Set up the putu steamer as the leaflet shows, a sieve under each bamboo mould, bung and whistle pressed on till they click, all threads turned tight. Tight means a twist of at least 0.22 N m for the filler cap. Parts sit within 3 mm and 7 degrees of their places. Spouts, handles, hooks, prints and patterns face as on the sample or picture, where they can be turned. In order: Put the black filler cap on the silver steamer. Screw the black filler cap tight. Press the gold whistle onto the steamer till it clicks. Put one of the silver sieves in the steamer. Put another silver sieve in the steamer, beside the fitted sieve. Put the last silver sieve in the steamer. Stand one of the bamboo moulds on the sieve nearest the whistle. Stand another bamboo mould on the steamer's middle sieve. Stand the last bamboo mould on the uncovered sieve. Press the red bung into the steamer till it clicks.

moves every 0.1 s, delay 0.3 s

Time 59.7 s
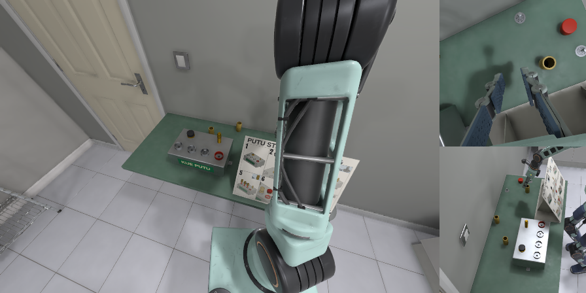C550 R577630377514594530589501455032e527510301

R546523485499516500500
R546523484499516501500
R545523485499516501500e518524525
R542522486500514500500e517525524
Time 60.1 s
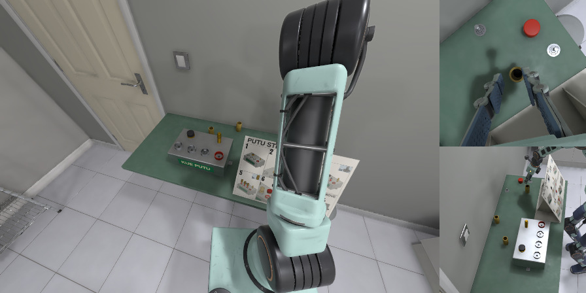C550 R597641370520595524576501435035e534516311

R535520489500511500500e517521518
R523517492500508500500e515515511
R511513497e509509506
R503506499500501499500e503503503
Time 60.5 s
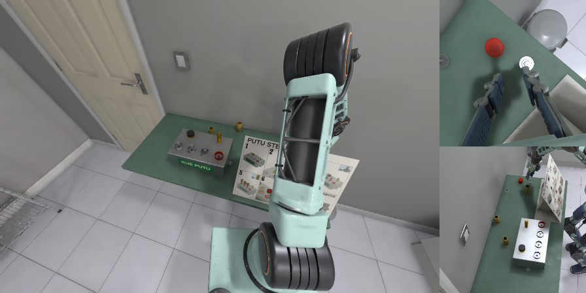C550 R617651364523596518559501419035e542526321

Re500500501
hold
hold
R500510500500500500494
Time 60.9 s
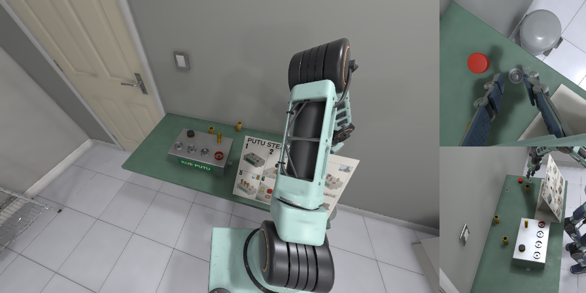C550 R624657361524596516553501415035e547531325

R500519499500500500489
R501519499
R500513499
hold
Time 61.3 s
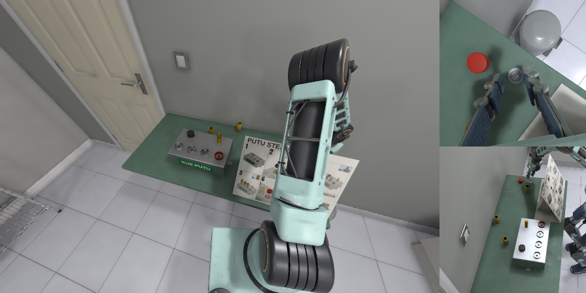C550 R624658362524596516553501415035e548531325

R500502500
hold
R500500501500500500476
hold
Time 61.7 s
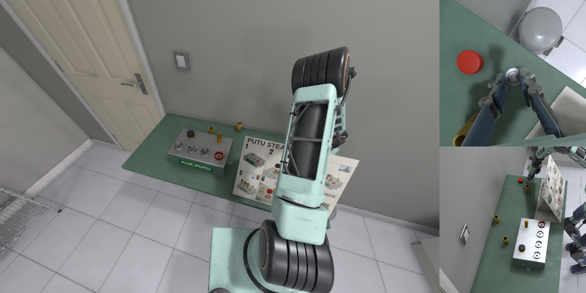C550 R624664361524596516553501415024e551534327

hold
hold
hold
hold
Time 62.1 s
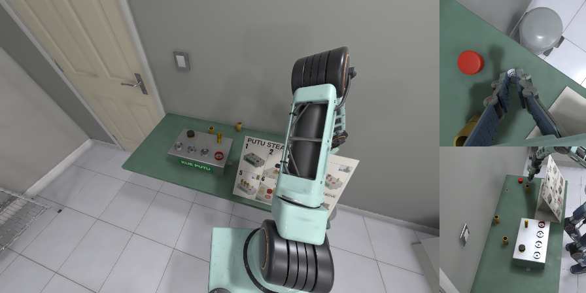C550 R624664361524596516553501415011e551534327

hold
hold
R496483501500499500500
R489465504500497500500
R479457508500494500500
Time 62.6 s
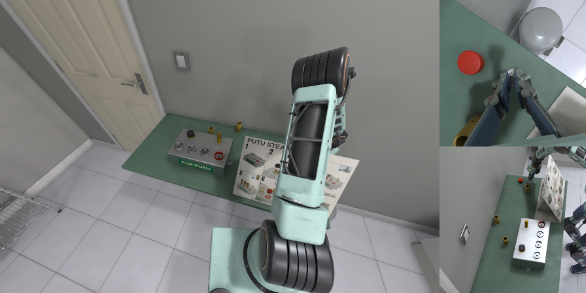C550 R624664361524596516553501415010e551534327

R470461512499491500500
R464464515499489500500
R460466516500488500500
R458468516500487500500e469484481
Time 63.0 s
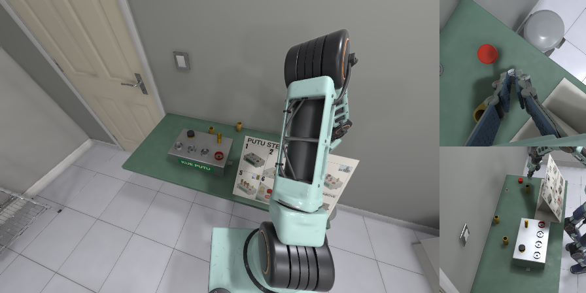C550 R617650364523596518559501419010e543527322

R459469517499487500500
R458469518499488501500
R459470517500488501500
R459470517500487501500e477492482
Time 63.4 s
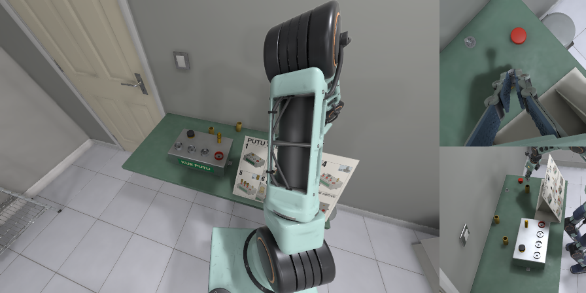C550 R600635371520596522573500431010e530518314

R458469517500488500500e477494483
R457469518500488500500e483492481
R459469517500487500500
R458469517500487501500
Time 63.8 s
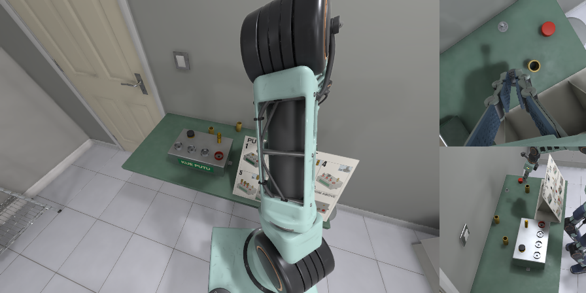C550 R581622378515596525584500446010e519513305

R458470517500487501500
R457472516500487500500
R453475514500486500500
R449484509500486501500
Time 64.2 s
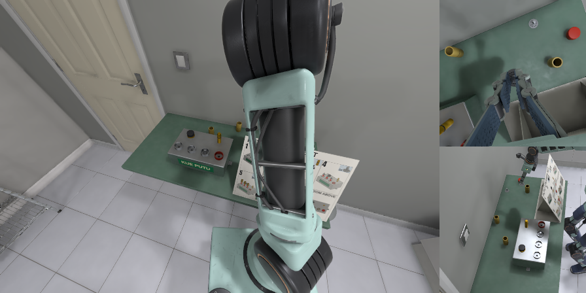C550 R563608385511596527593500463010e513510297

R448492504500486501500
R447503498500486500500
R448512493500486500500
R449518489500486501500
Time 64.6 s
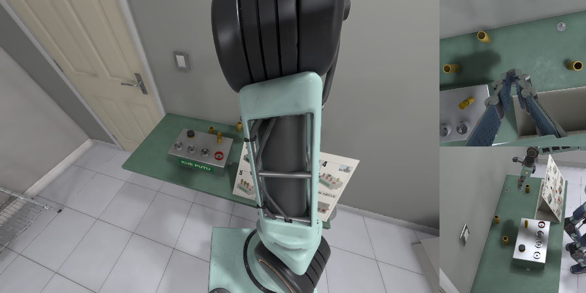C550 R542599390505596529599500483010e510508291

R451521488500487501500
R452522488500487501500
R451522487500487500500
R452522487500488500500
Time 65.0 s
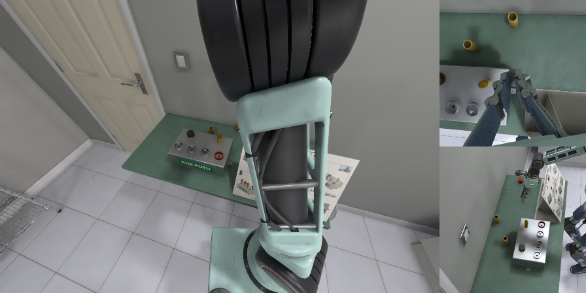C550 R519604387499596529600500504010e508507286

R451522487500488500500
R451522487500488501500
R451522487499487501500
R451522487500487501500
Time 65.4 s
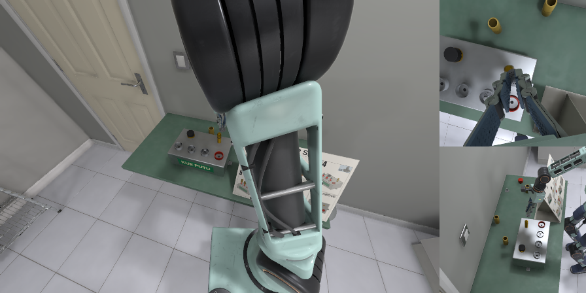C550 R498614381494596528597500523010e504507283

R453522488500488500500
R455522487500488500500
R459522489500489501500
R472519493500493501500
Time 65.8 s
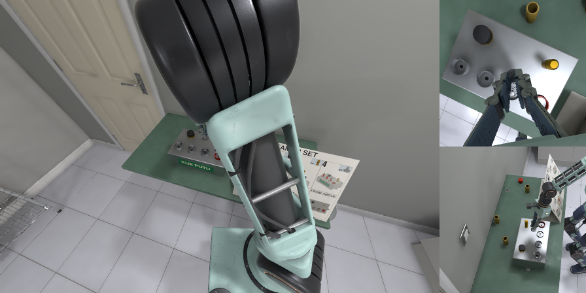C550 R477624375488596526591500541010e498510284

R485514496500496501500
R494508498
hold
R500500500500500500500
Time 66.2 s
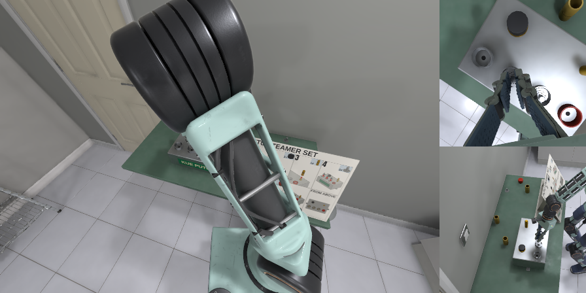C550 R462633371485596524585500553010e491514286

hold
hold
R500502500
R499504499
R499505499
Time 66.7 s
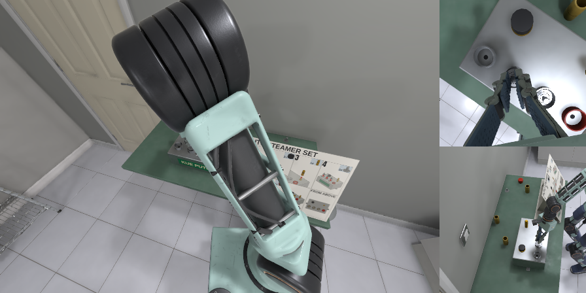C550 R461634371484596524585500553010e491514286

R500505500
R500505500
R500505500
R501505500
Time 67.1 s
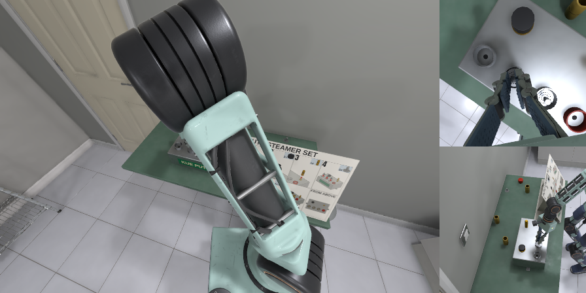C550 R461636371484596524585500553010e490515287

R501506500
R500506500
R500505500
hold
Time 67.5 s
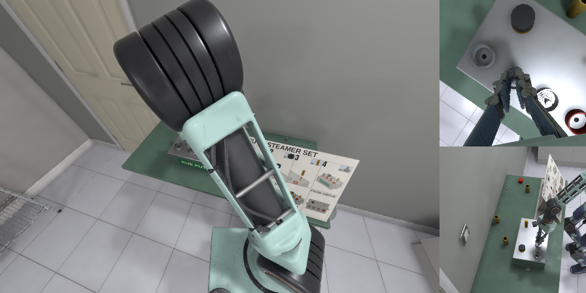C550 R461638371484596524585500553010e490515288

hold
R500500500
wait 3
R500500500500500500513
hold
hold
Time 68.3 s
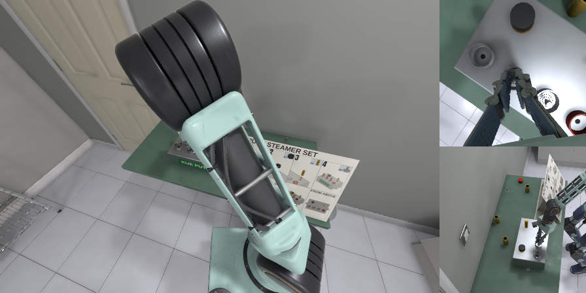C550 R461639371484596524585500553010e489516289

hold
R501494501
R505480503500501500500
R512469507500503500500
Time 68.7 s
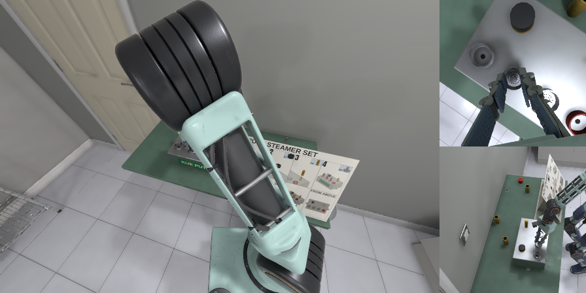C550 R461639371484596524585500553024e489516289

R525467515501506500500
R534472522501508501503
R541478525501509501500
R544484526501509500500
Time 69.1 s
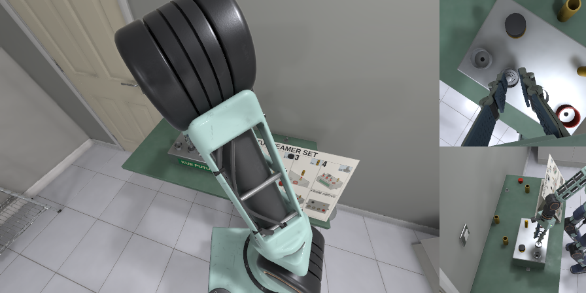C550 R465630373485596525586500551024e492513286

R544487527501509500500
R544488527502509500500
R544488526502509500500
R545487526502509500503
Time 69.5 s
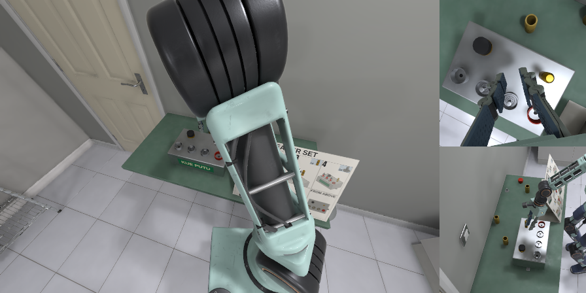C550 R482621384487595529592501539027e498511287

R545488527502509500500
R545490526501509500503
R547493524501510500500
R549498521502510500500
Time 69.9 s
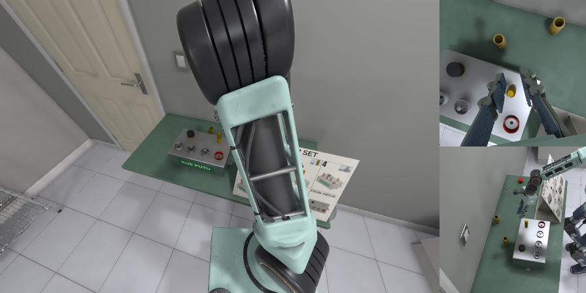C550 R502615396491594532597500526030e502512293

R549505517502510500500
R550511513502510500500
R549517508502510500500
R549521505502509500503
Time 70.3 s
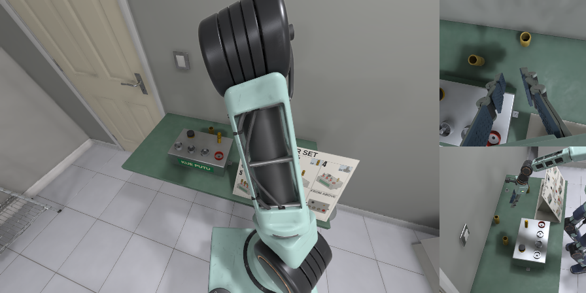C550 R523613406495594535599501512030e506514301

R547524502502509500500
R547526501502509499500
R547525501502509499500
R547525500502509499500
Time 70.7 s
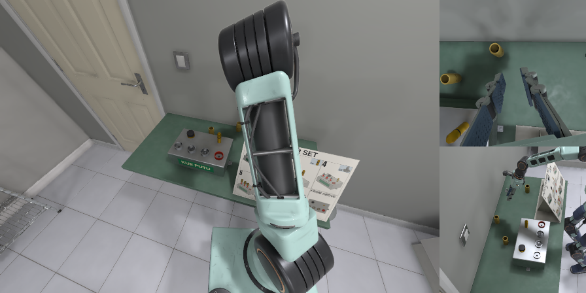C550 R544621409500593537600501497033e512518309

R547526500502509499500
R546526500502509499500
R546525501502509500500
R547525501501510500503
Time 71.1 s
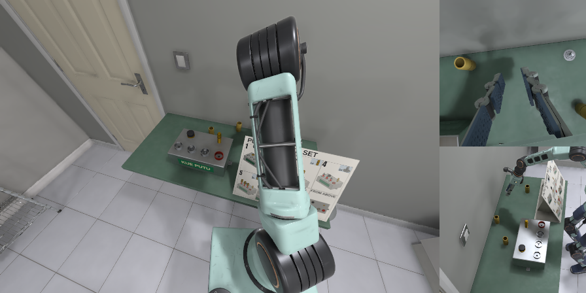C550 R564632409506592539599501484033e519523317

R546525501501509499500
R545526501502509499500
R542525501502508499500
R536523501501507499500
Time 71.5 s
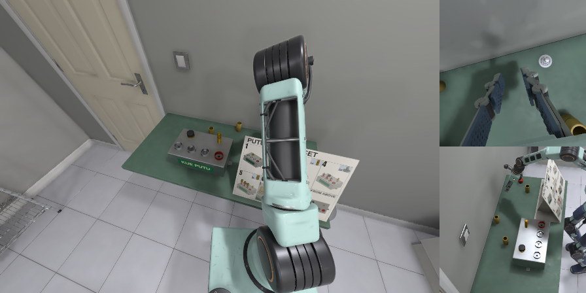C550 R585644410512591539595501470036e529530325

R524519501501505499500
R513513500
R505505500501501500500
hold
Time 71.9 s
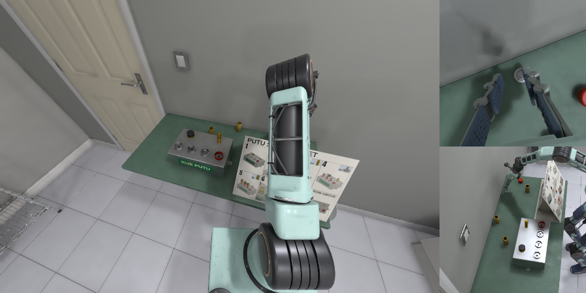C550 R602654410517590539591500459036e538539332

hold
R499500500
hold
R500501500500500500493
R500508500
